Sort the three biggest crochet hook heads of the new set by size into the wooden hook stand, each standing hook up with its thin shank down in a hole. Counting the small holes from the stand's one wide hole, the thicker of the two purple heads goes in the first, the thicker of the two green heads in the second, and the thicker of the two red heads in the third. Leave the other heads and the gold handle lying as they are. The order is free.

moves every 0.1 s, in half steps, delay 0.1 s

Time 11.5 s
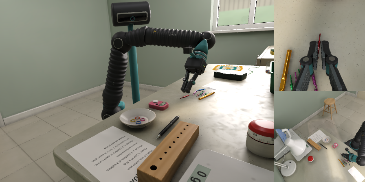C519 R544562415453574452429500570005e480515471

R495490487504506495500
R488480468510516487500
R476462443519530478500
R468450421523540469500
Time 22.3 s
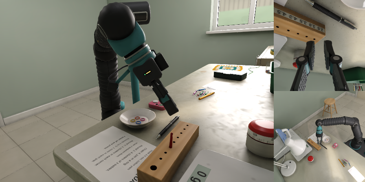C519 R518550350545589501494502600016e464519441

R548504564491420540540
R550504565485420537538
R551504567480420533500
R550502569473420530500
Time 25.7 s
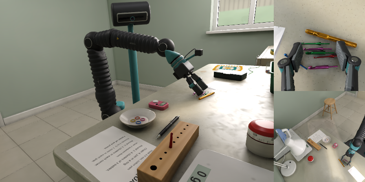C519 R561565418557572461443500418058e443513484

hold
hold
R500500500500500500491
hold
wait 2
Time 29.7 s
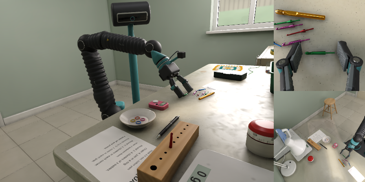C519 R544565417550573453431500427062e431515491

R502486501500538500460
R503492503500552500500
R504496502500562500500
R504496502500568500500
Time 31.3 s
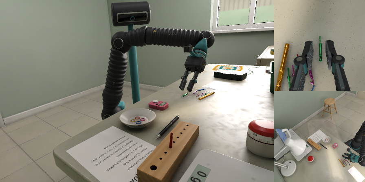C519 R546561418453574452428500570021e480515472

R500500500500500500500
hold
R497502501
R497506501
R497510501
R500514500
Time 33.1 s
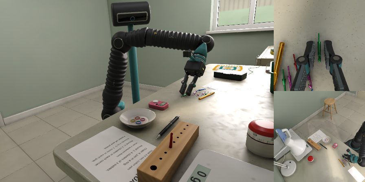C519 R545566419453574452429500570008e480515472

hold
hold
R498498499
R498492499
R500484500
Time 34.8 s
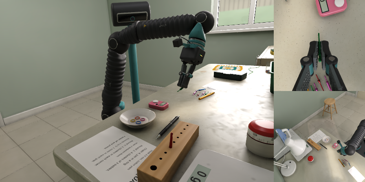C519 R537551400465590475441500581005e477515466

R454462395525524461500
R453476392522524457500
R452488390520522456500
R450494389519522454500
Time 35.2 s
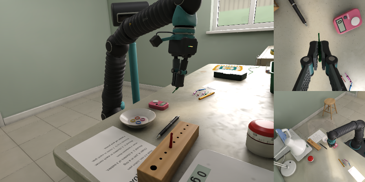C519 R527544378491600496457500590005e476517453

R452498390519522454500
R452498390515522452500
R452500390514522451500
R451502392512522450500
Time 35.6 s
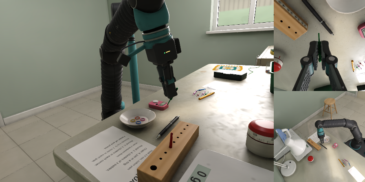C519 R517543355526596508471500596005e472523436

R453506391512520450500
R457512392510520450500
R460518396507518451500
R469522413505514456500
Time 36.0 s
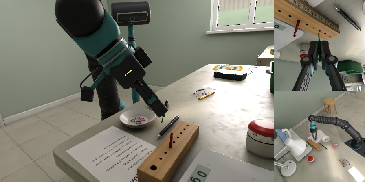C519 R506545329562578508487500599005e460534414

R482526434504510467500
R500526462502506481500
R511524485
R513518500
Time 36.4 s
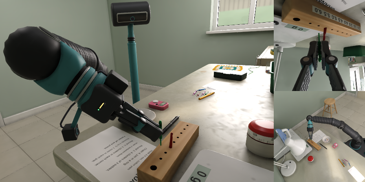C519 R504549320574567506491500600005e457539409

R510512502500502500500
hold
R502500501
hold
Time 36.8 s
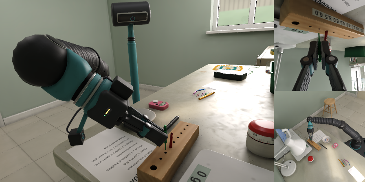C519 R506551320574567506492500600005e457537410

hold
R500502500
R500504500
R499508502
R499510502
R500512500
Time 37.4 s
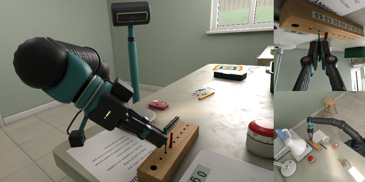C519 R506553320574566506492500600005e457537411

R500514500501500498500
R500514500
R500516500
R500514500
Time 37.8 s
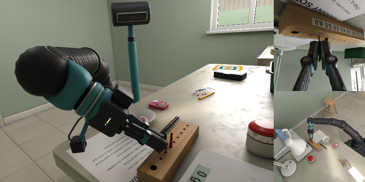C519 R506556320575566506492500600005e457536411

R500508500
R498504499
hold
hold
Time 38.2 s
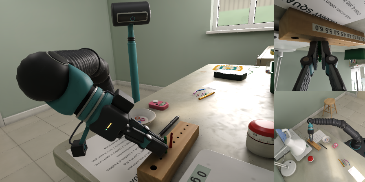C519 R506557320575566506492500600005e457536412

hold
R500500500500500500510
hold
hold
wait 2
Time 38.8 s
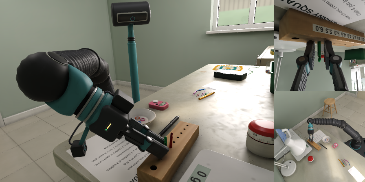C519 R506557320575566506492500600016e457536412

hold
hold
hold
hold
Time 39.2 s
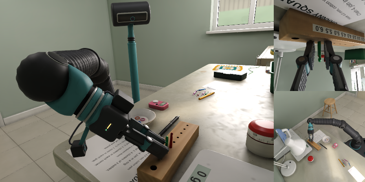C519 R506557320575566506492500600016e457536412

hold
hold
hold
R496494500
R488488501
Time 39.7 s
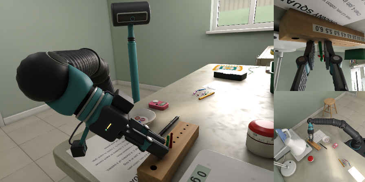C519 R506557320575566506492500600016e457536412

R485474504499498502500
R486458511500498504500
R498442528498494510500
R512434545497490516540
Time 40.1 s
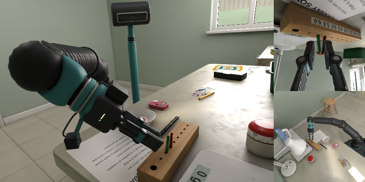C519 R503552321574567506492500600016e456537411

R530448564496484527540
R541468578495480535540
R550486591492476542540
R552494599490474546540
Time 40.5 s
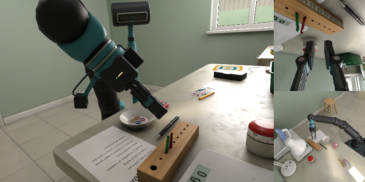C519 R508542334560579511481500598021e462534415

R553500601487474547500
R553500599483474547500
R555500600481474546500
R555502600480474544500
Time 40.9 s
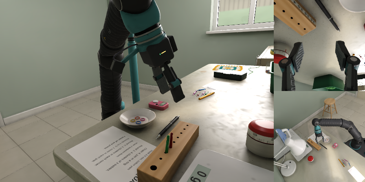C519 R519541354529595511463501593056e472525431

R554502602478474543500
R555502605476474542500
R556502603474474541500
R556504603473474540500
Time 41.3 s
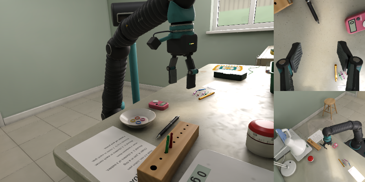C519 R532542378493600495444500583061e479518452

R555504605472472538500
R555504605469474534500
R553506604467474533500
R552512599469476530500
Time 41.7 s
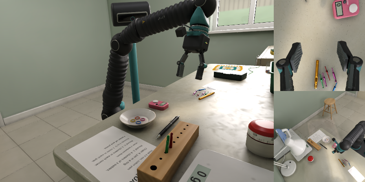C519 R543543397472592473431500572061e480517462

R543522584474480523500
R532532565481484518500
R523544546488488512500
R516552532493490506500
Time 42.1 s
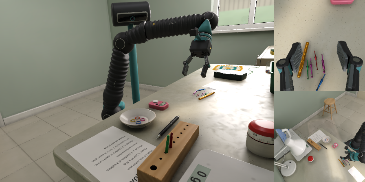C519 R553548416462577449420500560061e482516471

R512556526495492502500
R511550525495494502500
R509538519497496503500
R506524511499496502500
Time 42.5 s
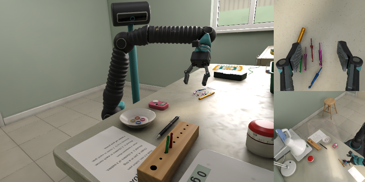C519 R555558421463574444417501556061e482516473

R502512505
hold
hold
hold
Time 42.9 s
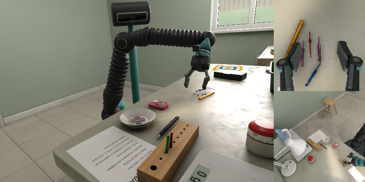C519 R556561423463573443416500554061e482516473

R500500500500500500460
R501500503500500500460
R501500503500500500460
hold
R498500499500500500460
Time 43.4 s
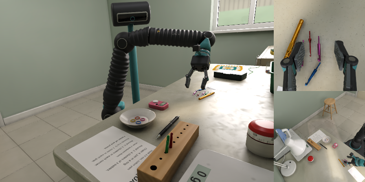C519 R556561423463573443416500554044e483516474

R498500499500500500476
R500502500
R500506500
R500512500
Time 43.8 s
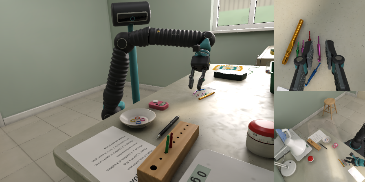C519 R556562423463573443416500554020e483516474

R500516500
R500514500
R500510500
R497508501
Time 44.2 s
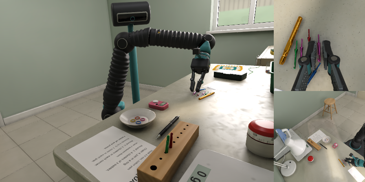C519 R556565423463573443416500554011e483516473

hold
hold
R500500500
R500500500500500500489
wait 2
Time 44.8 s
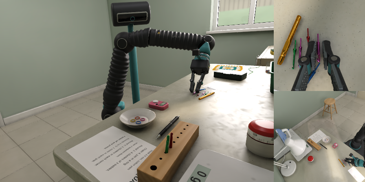C519 R556566423463573443416500554011e483516474

hold
hold
hold
R500496500
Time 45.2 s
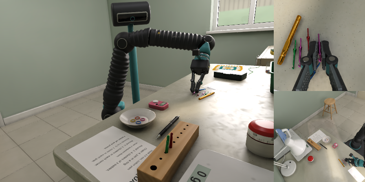C519 R556566423463573443416500554005e483516474

R500488500
R500482500
R497480501
R497486501
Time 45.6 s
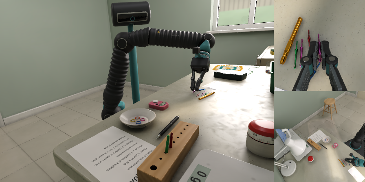C519 R556563423463573443416500554005e483516474

R500492500
hold
hold
hold
R491492485506504496500
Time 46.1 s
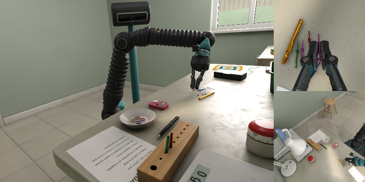C519 R556562423463573443416500554005e482516474

R484482468510510492500
R469468442519516487500
R462458421524522480500
R451450405529528476500
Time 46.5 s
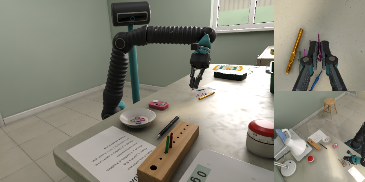C519 R553558417463579451420500560005e481516471

R448448401528530473500
R447452399529528471500
R447458399527528470500
R447472396526528468500
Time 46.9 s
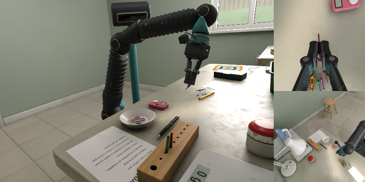C519 R542548397473593476434500575005e479516462

R445484395523528464500
R442492392522526462500
R442496392520526461500
R442498392520526461500
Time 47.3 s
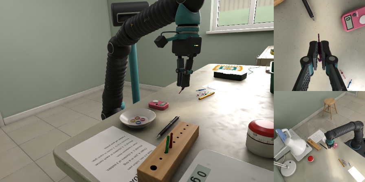C519 R531543375496600498450500587005e478519448

R443498394518526460500
R443498394515526458500
R445500395514528456500
R445504395512526455500
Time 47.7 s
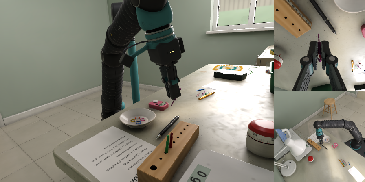C519 R518543352525596509467500594005e472526430

R446508393509524456500
R447512394507524455500
R451518400507522457500
R463522417506516463500
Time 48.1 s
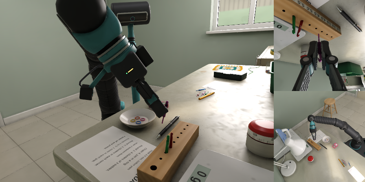C519 R507544330556582509485500599005e463536413

R479522435503512470500
R497524463501508483500
R509522486
R514518498
